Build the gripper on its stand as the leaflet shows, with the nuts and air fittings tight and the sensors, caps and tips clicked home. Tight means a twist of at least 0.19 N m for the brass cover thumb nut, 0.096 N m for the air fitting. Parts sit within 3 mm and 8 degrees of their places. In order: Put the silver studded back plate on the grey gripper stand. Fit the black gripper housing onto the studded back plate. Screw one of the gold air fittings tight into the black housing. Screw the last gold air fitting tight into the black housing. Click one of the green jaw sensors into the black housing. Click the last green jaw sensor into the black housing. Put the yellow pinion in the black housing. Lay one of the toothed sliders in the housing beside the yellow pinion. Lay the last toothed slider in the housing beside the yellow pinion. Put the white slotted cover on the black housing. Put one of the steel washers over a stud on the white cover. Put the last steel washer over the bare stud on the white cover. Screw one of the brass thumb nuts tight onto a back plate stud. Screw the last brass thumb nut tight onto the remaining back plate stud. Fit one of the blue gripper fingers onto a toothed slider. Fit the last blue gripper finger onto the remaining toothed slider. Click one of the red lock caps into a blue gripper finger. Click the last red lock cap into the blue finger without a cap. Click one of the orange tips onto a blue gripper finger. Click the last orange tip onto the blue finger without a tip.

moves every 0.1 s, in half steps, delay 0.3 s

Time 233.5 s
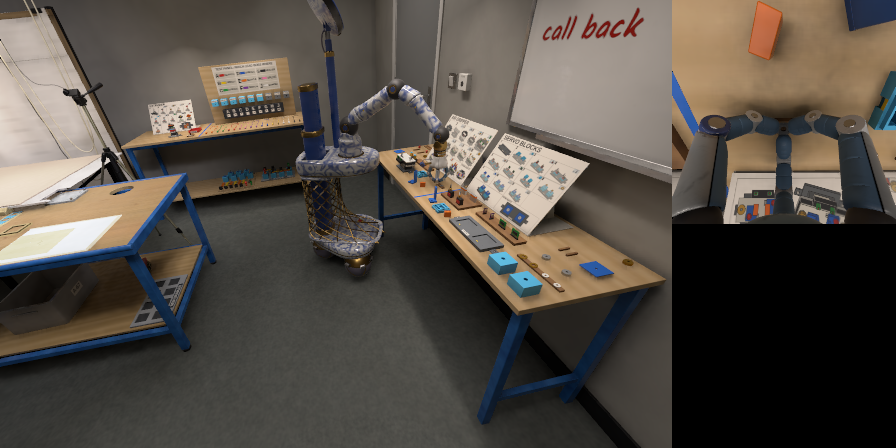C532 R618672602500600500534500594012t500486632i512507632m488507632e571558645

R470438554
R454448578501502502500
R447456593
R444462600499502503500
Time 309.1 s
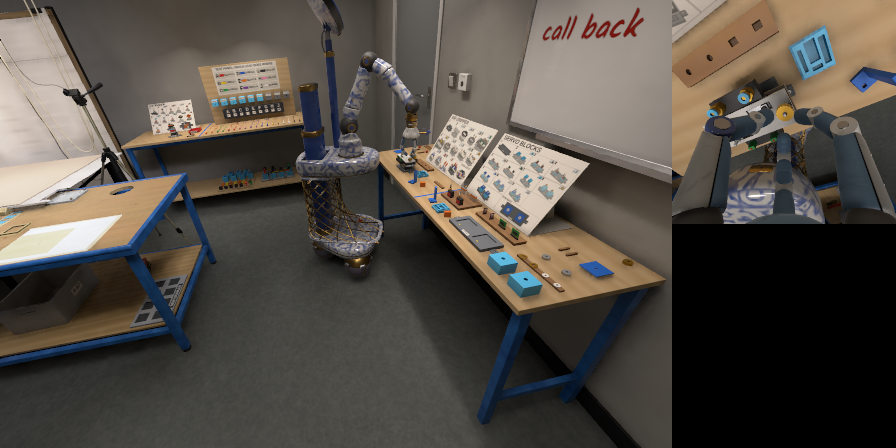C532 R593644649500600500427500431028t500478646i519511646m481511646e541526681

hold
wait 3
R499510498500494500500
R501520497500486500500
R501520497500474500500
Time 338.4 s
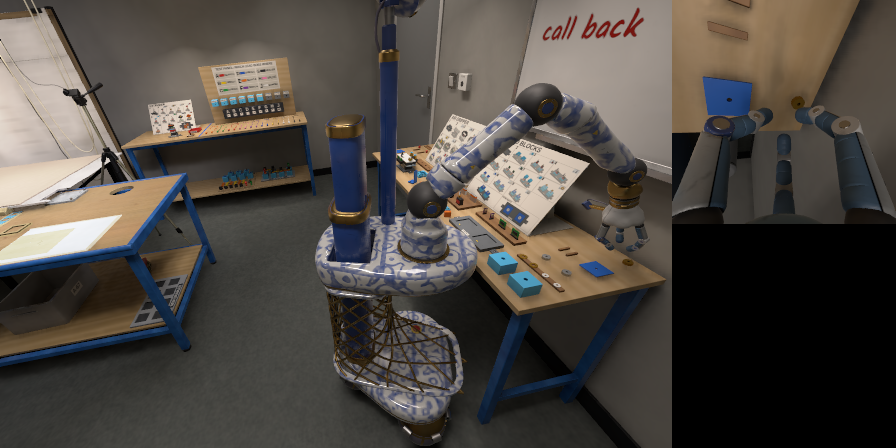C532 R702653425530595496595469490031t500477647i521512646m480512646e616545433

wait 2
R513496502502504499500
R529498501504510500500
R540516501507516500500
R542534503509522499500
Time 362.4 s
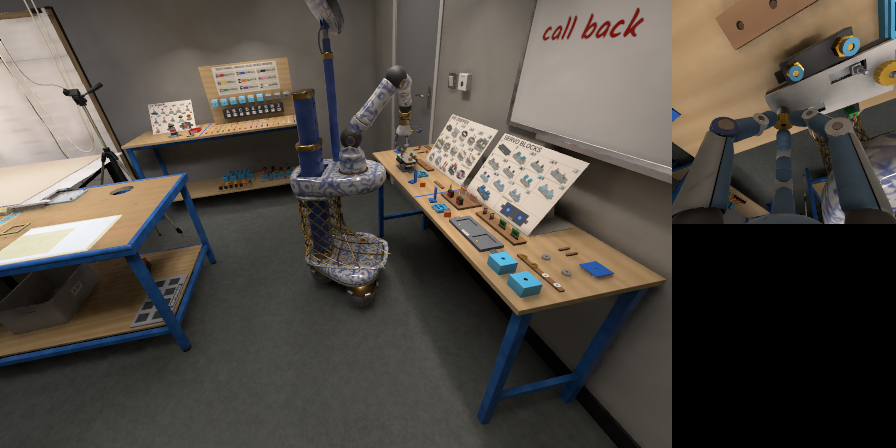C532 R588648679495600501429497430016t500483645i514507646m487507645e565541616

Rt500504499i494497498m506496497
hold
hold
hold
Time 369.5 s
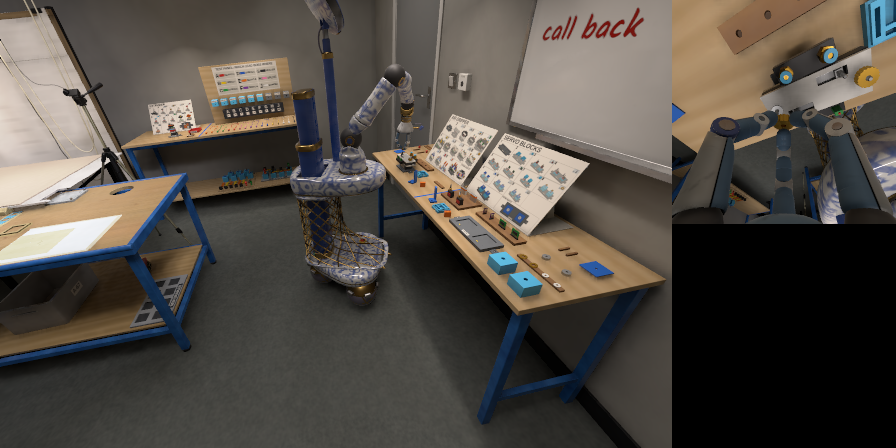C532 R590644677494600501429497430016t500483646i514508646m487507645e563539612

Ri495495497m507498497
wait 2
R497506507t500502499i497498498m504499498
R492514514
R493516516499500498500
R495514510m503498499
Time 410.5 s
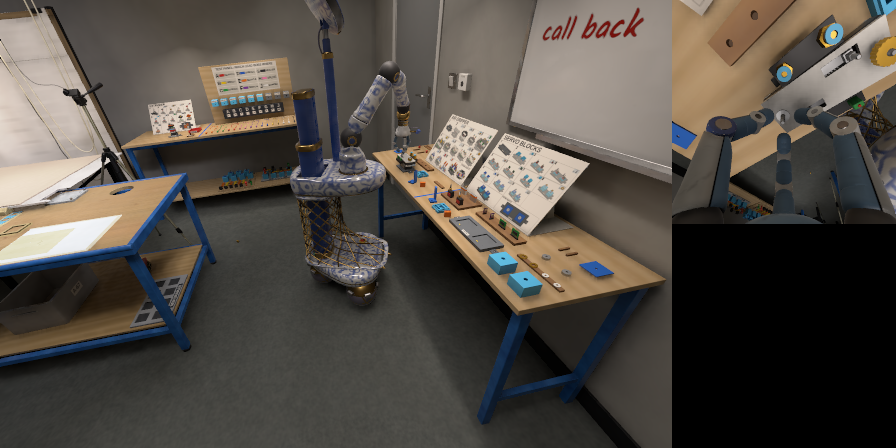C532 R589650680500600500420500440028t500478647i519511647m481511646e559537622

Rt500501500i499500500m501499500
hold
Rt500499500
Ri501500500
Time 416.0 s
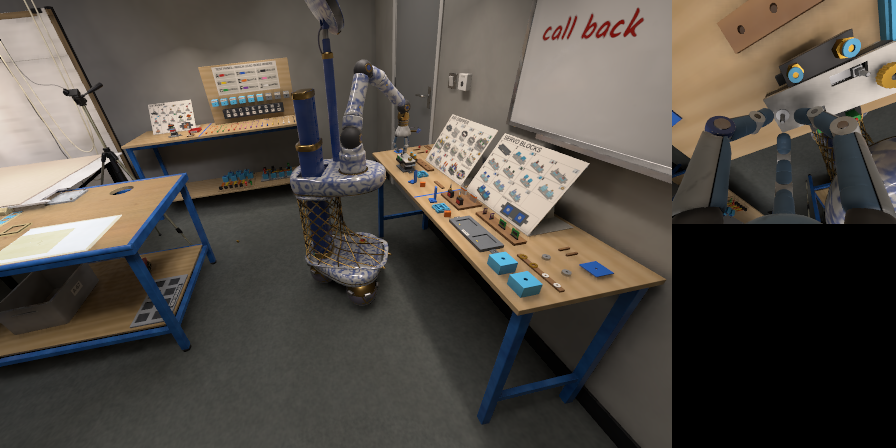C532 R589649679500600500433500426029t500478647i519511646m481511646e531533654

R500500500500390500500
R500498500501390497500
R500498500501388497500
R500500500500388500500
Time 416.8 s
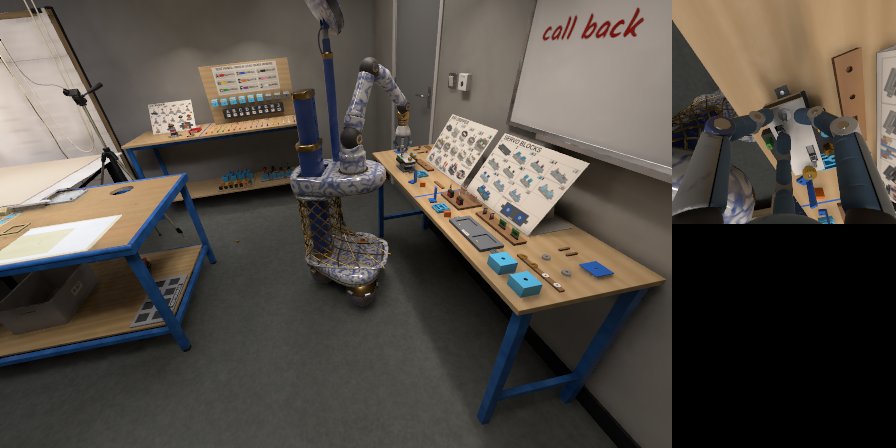C532 R589649679500600500581500442029t500478647i519511646m481511646e538531645

R502500499500388500500
R502500499500388500500
R500500500500390500500
R498500501500390500500
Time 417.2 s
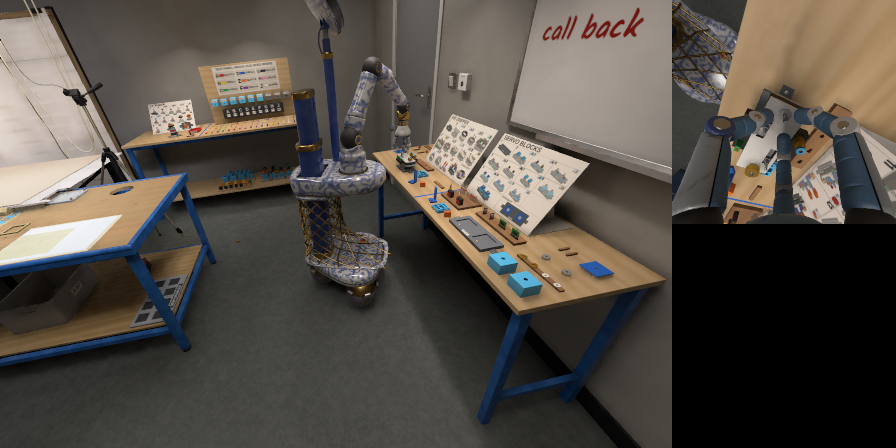C532 R589649679500600500597500523029t500478647i519511646m481511646e541531641

R500500500499388498500
R500500500499388498500
R500500500500388500500
R502500499500390500500
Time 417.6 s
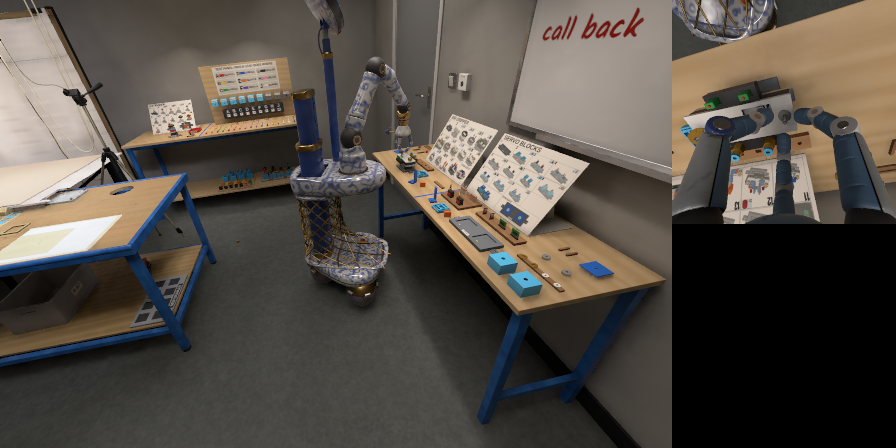C532 R589649679500600500547500588029t500478647i519511646m481511646e545531637

R500500500500390500500
R498500501499388498500
R500498500499388498500e512502485
R499500498500390500500
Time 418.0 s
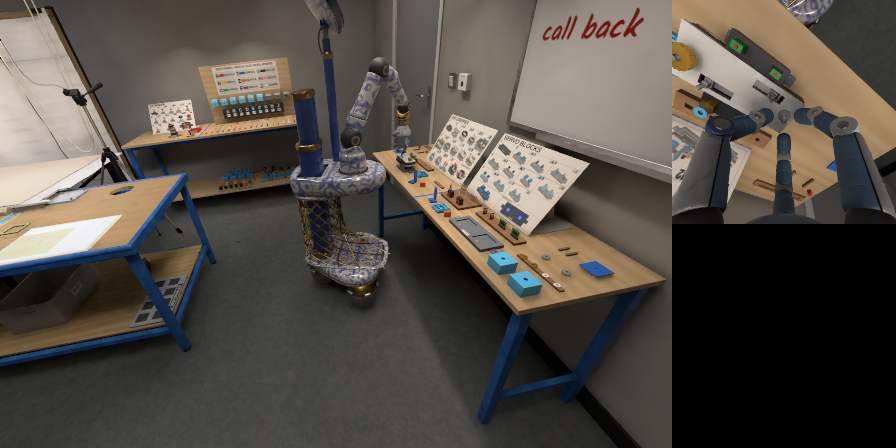C532 R589649679500600500464500593029t500478647i519511646m481511646e548532633

R500500500500390500500
R500500500500388500500
R500500500499388498500
R502502499499398498500
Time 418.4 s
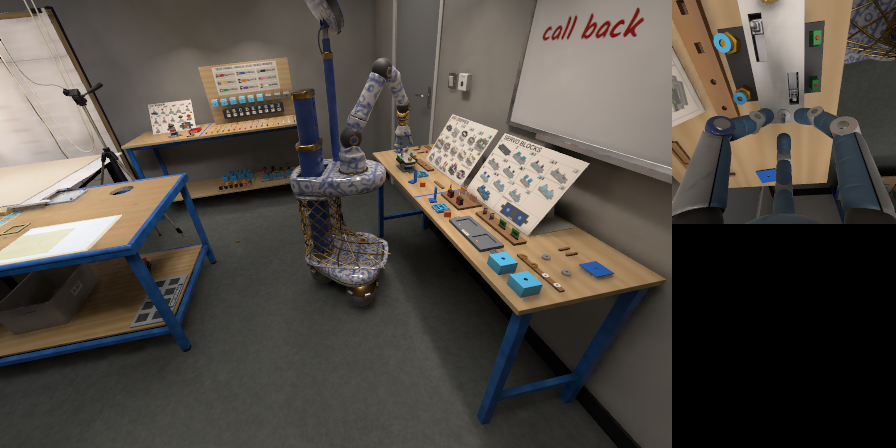C532 R589649679500600500406500534029t500478647i519511646m481511646e552533629

R500506500500410500500
R500508500500434500500t500505500i496498500m504498500
R499508498500464500500
R499506498500486500500t500505500i496498500m504498500
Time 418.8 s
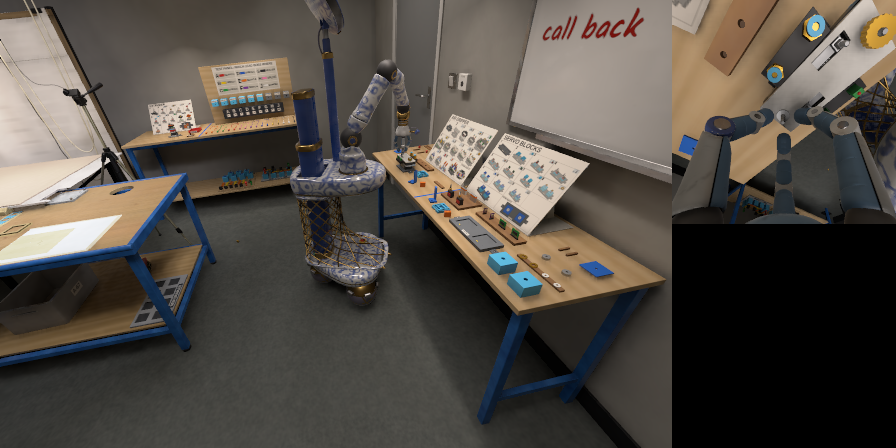C532 R589649680500600500411500454029t500478647i519511646m481511646e557535624

R500502500500496500500t500502499i497498499m503498499
Rt500505498i493496497m507496497
R500500500t500501499i498499499m501499499
Rt500503499i496498498m504498498
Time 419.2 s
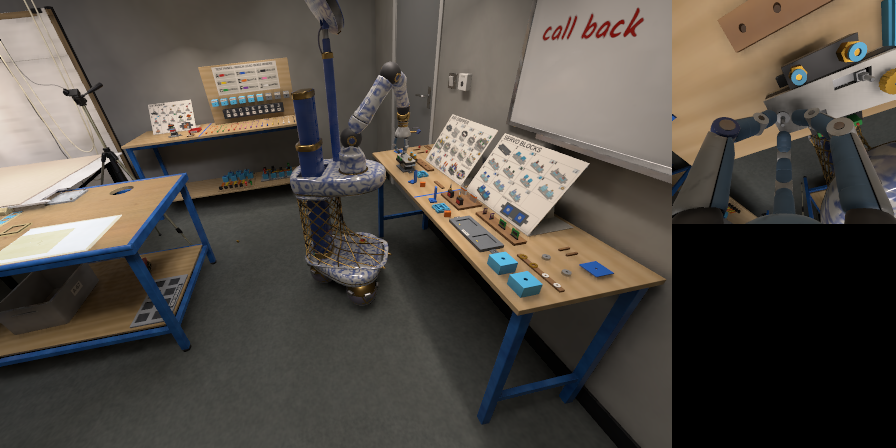C532 R589651679500600500431500427020t500483647i516509647m484509646e560537622

Rt500505498i494496497m506497497
hold
R500500500500514500500t500496502i505503503m496502503
R500500500500536500500t500494503
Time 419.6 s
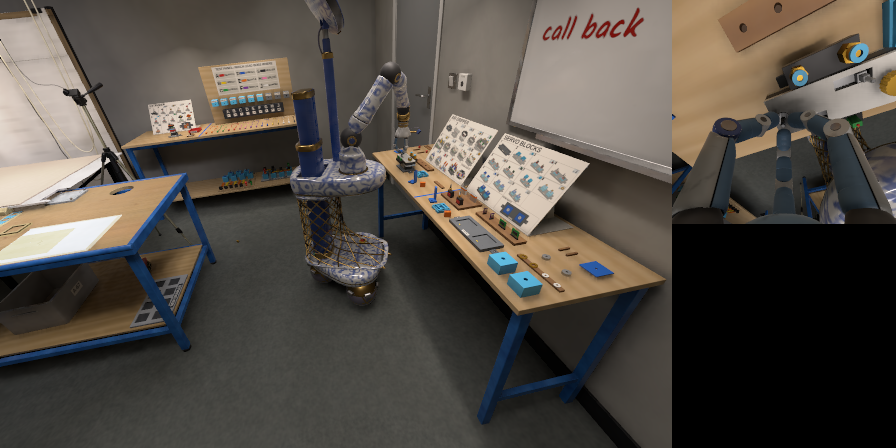C532 R589651680500600500431500427012t500485645i512507645m488507645e560537623

R500498500500564500500t500494503i507505504m493504504
R500498500500588500500t500498501i503502501m497502501
R500500500500602500500i501500500
R500500500503606501500
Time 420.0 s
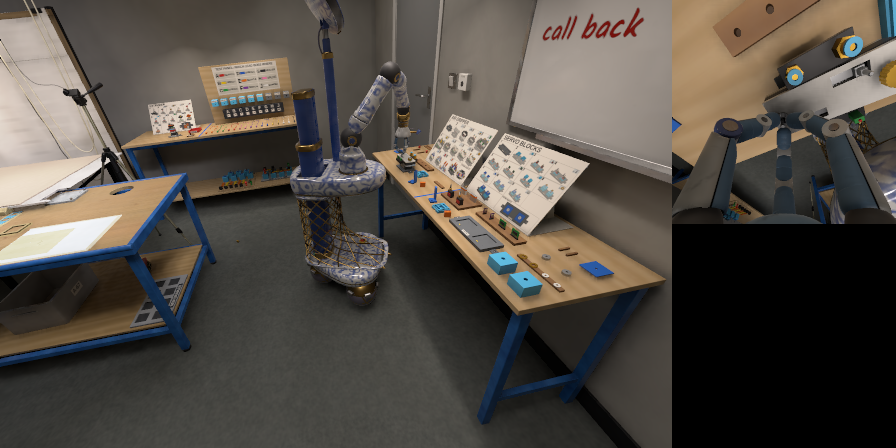C532 R589651680500600500423500437013t500485646i512507646m488507645e559537623

R497500499503606501500i500501500
R499498498500606500500
R500498500498606501500e476492526
R501500502501604502500
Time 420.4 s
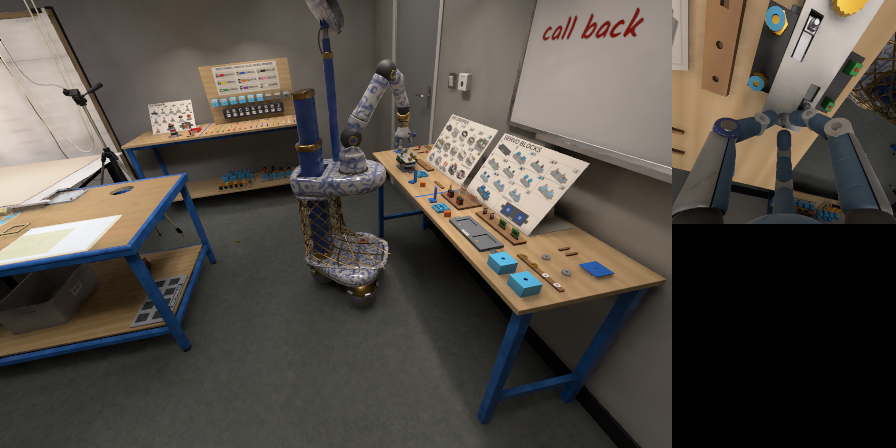C532 R589651679500600500400500505018t500483647i514508646m485509647e555534628

R500500500501606502500
R499500498500606500500
R500500500500606500500
R500498500501606502500
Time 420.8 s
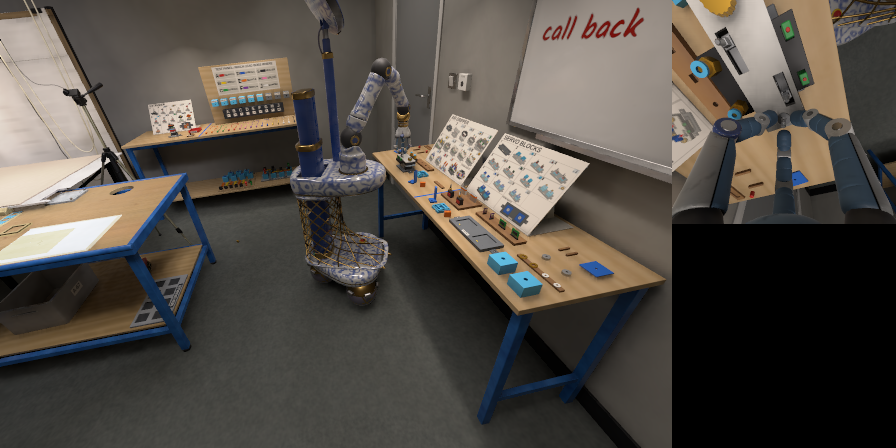C532 R589651679500600500435500576018t500483647i514509646m485509647e550533633

R500498500501604502500
R500500500500604500500
R500500500500606500500
R500500500501606502500
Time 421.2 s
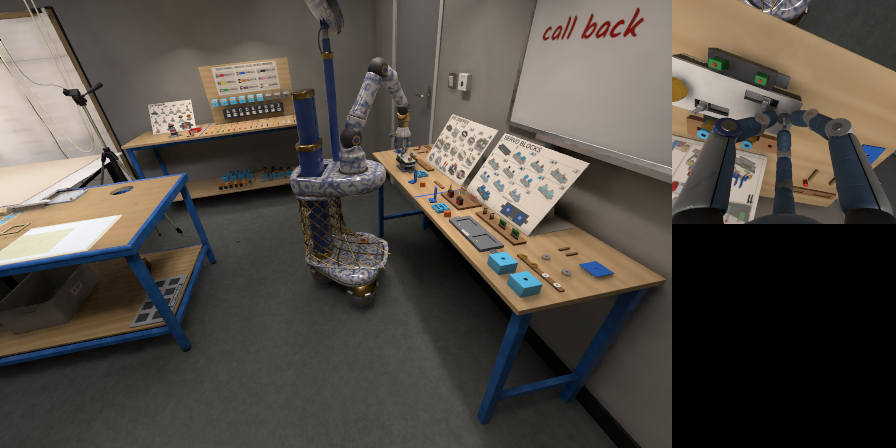C532 R589651679500600500511500599018t500483647i514509646m485509647e547532636

R500500500501606502500
R500500500501606502500
R499500498501606502500
R499500498501606502500e481502523
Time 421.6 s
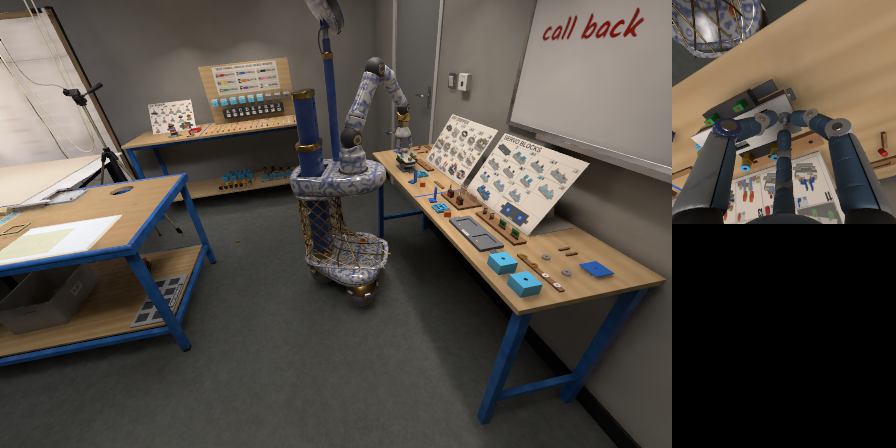C532 R589651679500600500579500561018t500483647i514509646m485509647e543532640

R500500500498606501500
R498500501498606501500
R500500500500606500500
R499500498501606502500
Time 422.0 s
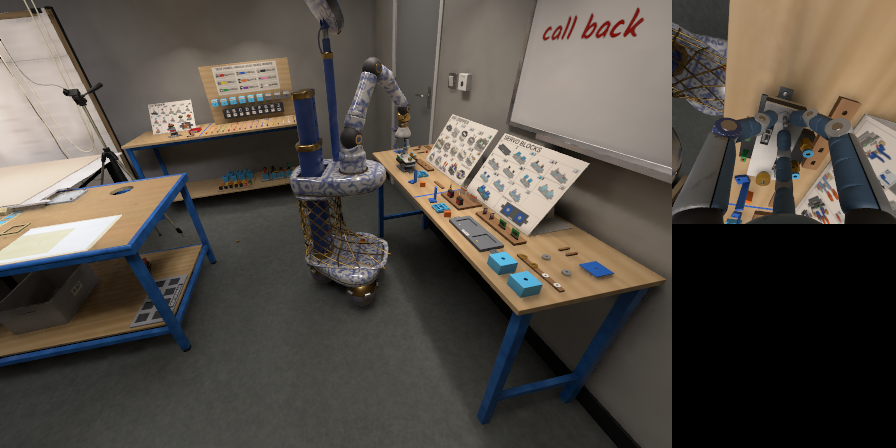C532 R589651679500600501599500484018t500483647i514509646m485509647e540532644

R499500498501604502500m500499500
R499500498498606501500
R500500500498606501500
R500500500501606502500
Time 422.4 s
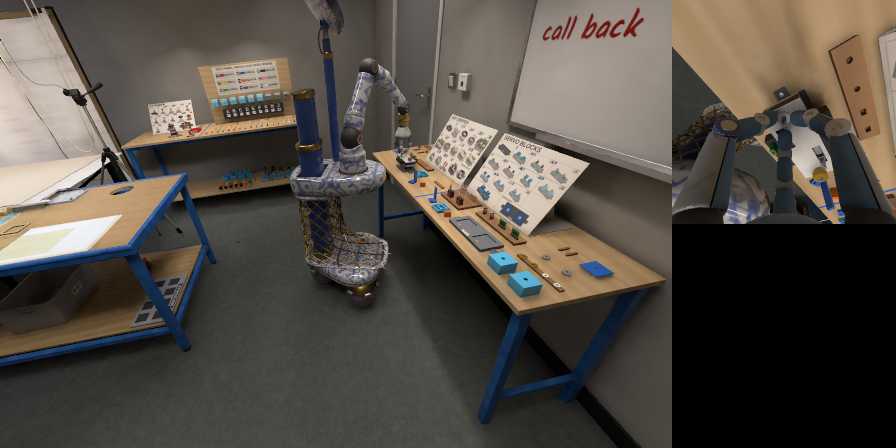C532 R589651679500600500556500417017t500483647i514509646m487509646e537532649

R500500500500606500500
R498500501498604501500
R498500501500590500500
R500500500500568500500e485508521
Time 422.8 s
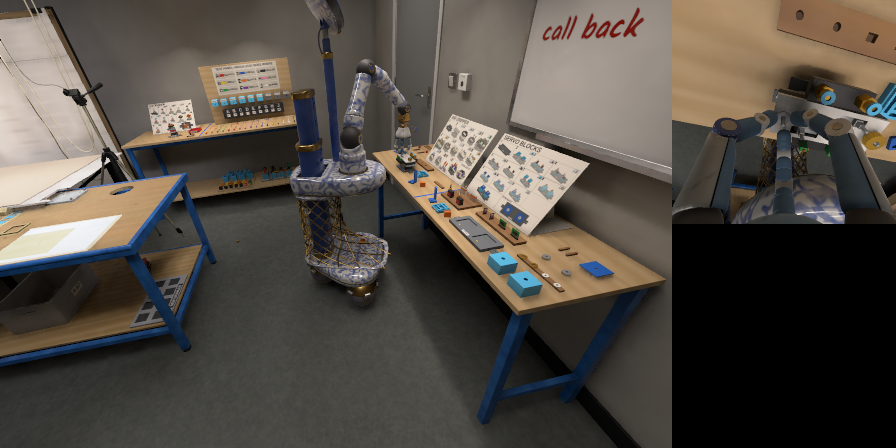C532 R589651679500600500479500402018t500483647i514509646m486508646e534533653

R500500500501540502500
hold
R501500497500502500500
hold
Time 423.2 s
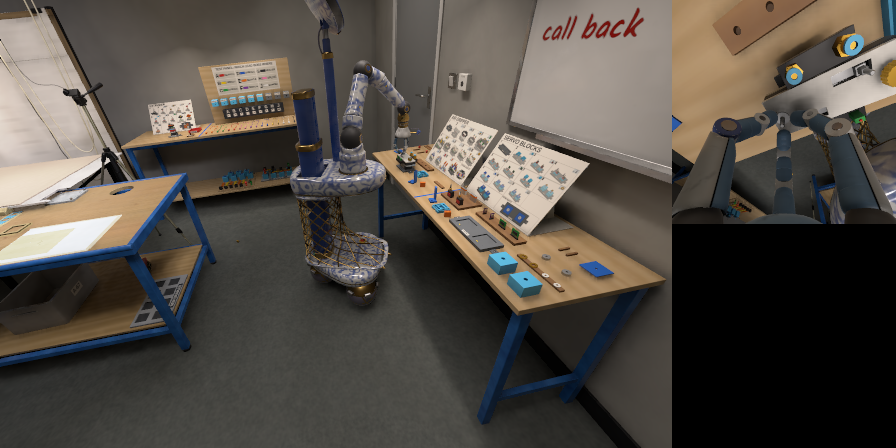C532 R589651679500600500422500437018t500483647i514509646m486508646e530535657

hold
Rt500497499i503501500m497502500
Rt500494499i505503500m495503500
Rt500495500
hold
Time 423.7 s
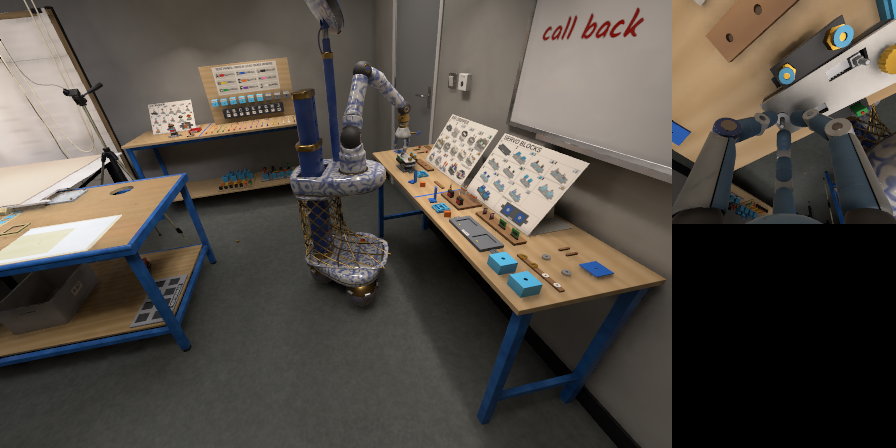C532 R589651679500600500418500442018t500483647i514509646m486508646e530535658

R500500500500496500500
R500500500500478500500
R500500500499454498500
R500500500499426498500
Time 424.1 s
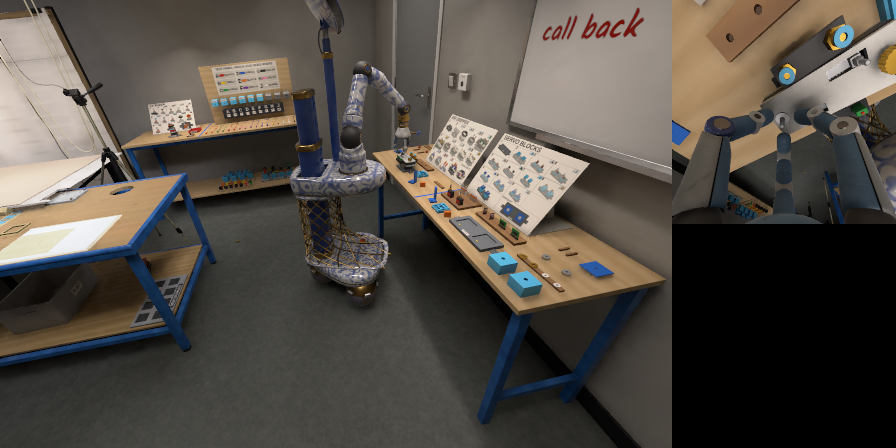C532 R589651679500600500418500442028t500478646i519511646m481511646e530535658

R500500500500406500500
R500500500502400499500
R500500500501404497500
R500500500499424498500
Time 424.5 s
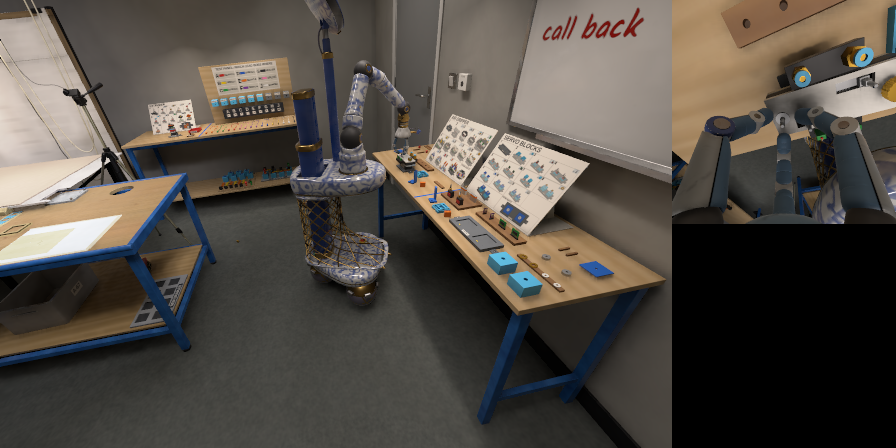C532 R589651679500600500443500418029t500477647i519511646m481511646e531534656

R500500500500448500500
R500500500500474500500
hold
hold
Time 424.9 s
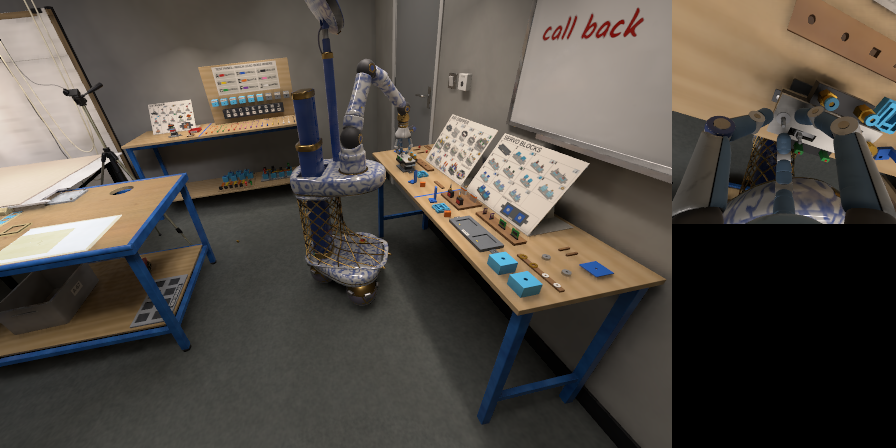C532 R589651679500600500508500400029t500477647i519512646m481511646e535533652

hold
hold
hold
hold
R502502499
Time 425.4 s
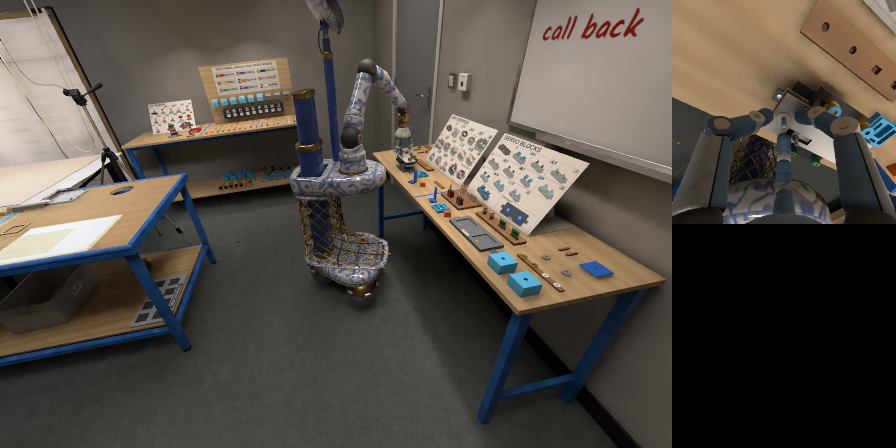C532 R589652679500600500519500402029t500477647i519512646m481511646e535533651

R503506501t500503500i498499500m502499500
Rt500505500i496497500m504498500
Rt500505500
Rt500505500i496497500m504498500
Rt500505500i496498500m504498500
Ri496498500m504498500
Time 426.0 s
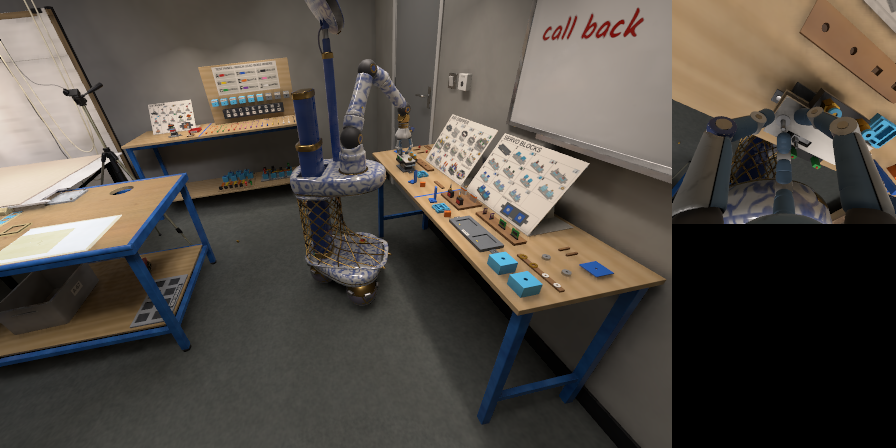C532 R589652679500600500519500402025t500480647i518511646m482510646e536533652

Rt500503499i496498499m504498499
Rt500508496i489494494m510494494
Rt500513493i484491490m516491490
R500500500t500510495i488493493m512493493
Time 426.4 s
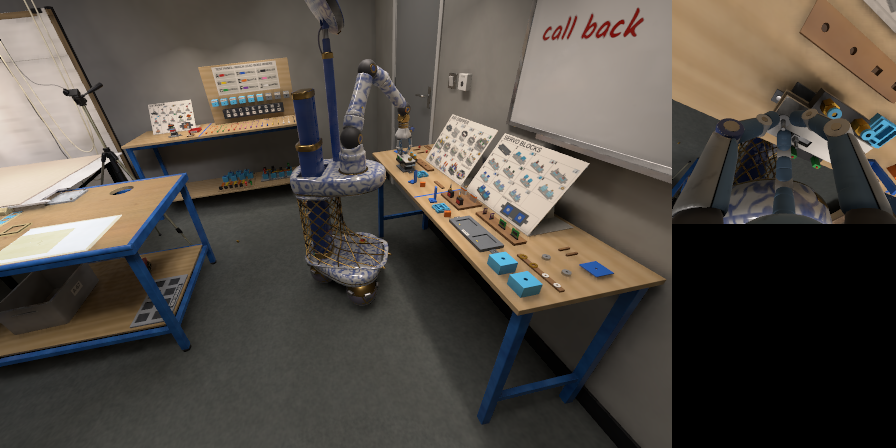C532 R589652679500600500519500402014t500486647i513508647m487508646e536533652

Rt500505498i496497498m505497498
Rt500504498m504497498
Rm503497498
Rt500503499i497498499m502497499
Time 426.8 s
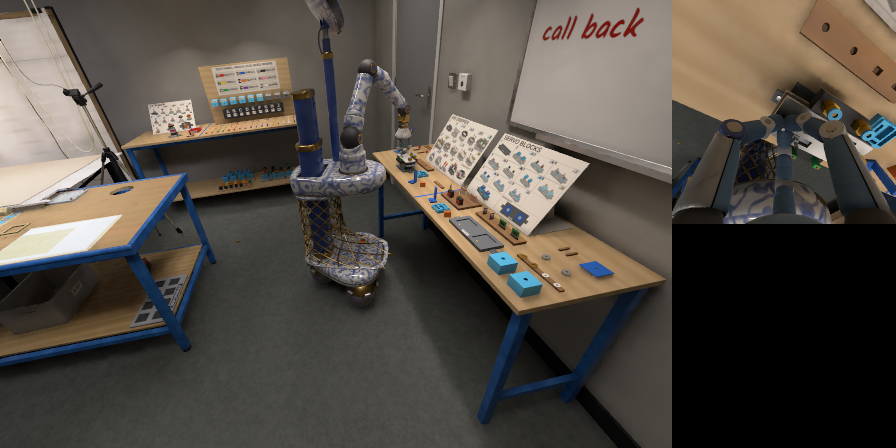C532 R589652679500600500519500402002t500491645i507504644m493505644e536533652

Rt500502499i498498499m502498499
R500500500501502502500i499499499m501499499
R500500500501516502500t500501500i500499500m500499500
R500500500500534500500i501500500m499500500
R500500500500548500500
R500502500500552500500m500499500
R500502500500548500500t500501500
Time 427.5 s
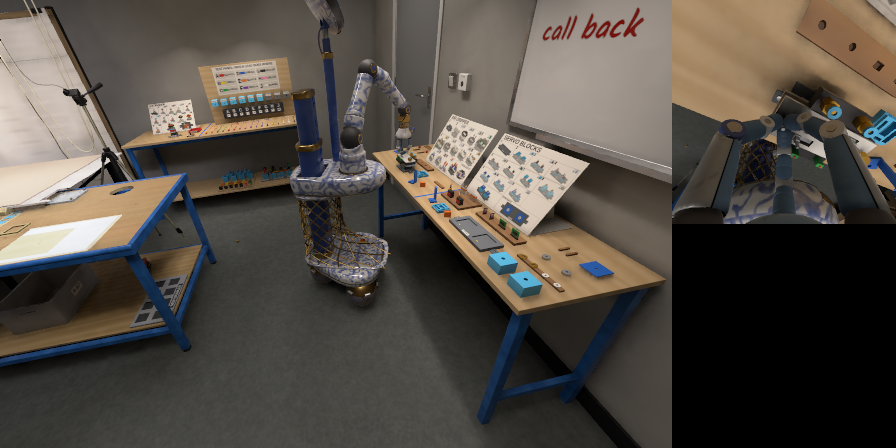C532 R589652679500600500511500401004t500490645i508504644m492505644e536533652

R500500500500540500500t500501500i500501501m500500501
R500500500500522500500t500499500m499500501
Ri501501501
Rm499500501
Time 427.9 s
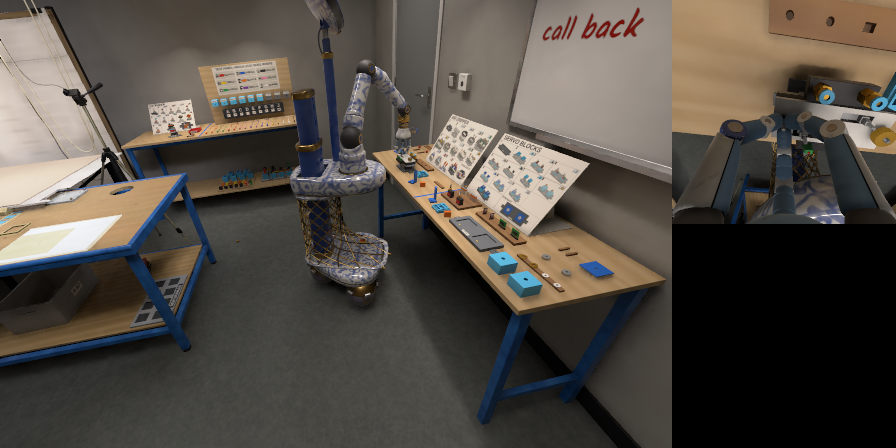C532 R589652679500600500474500403004t500490646i509505644m491505644e534534654

R500502500500500500500
Rm498500501
Rt500498501i503502502m497501502
R500502500500504500500
R500502500500522500500t500498501i504502502m496501502
R500502500499540503500m496501502
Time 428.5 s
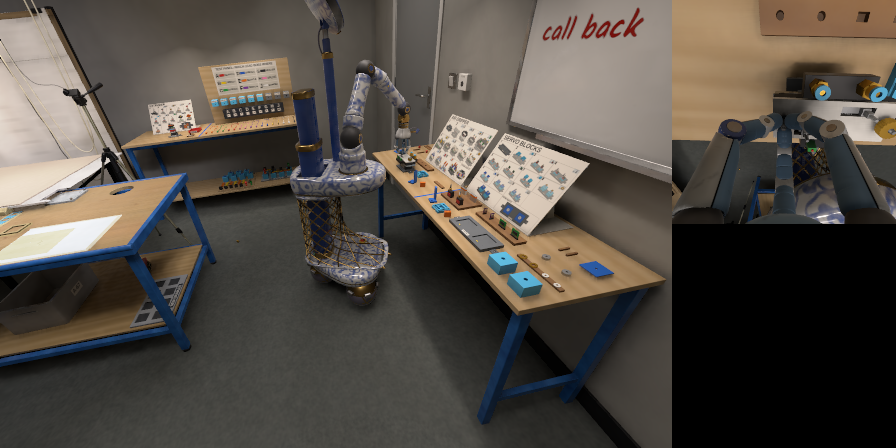C532 R589652679500600500468500405005t500489646i509505645m491506645e534534654

R500502500499548503500i501500500m495501502
R500502500500546500500i499500500m495502503
R498504501500528500500i499500500m495501503
R498504501500510500500m494501503
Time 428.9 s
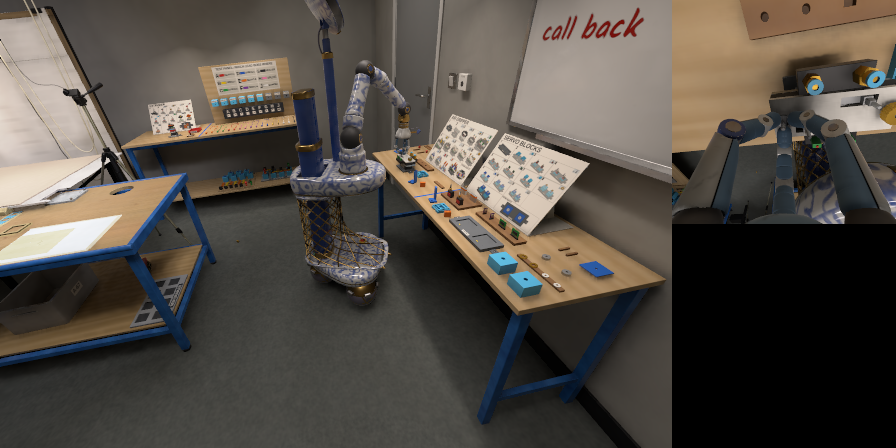C532 R589652679500600500449500414009t500487647i512507647m491506645e533534655

R500502500m498500501
hold
hold
R500502500500514500500
